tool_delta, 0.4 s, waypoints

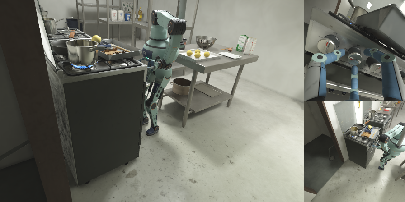R -39 472 1355, -82 -3 -57, -57 1 82, 54, tips 0 -35 146, 30 17 147, -30 18 146. Base. Camera 1314, 5 49 87, 100 -10 0

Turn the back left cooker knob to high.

R512485467498500500500t500500500i500500500m500500500 B500500500
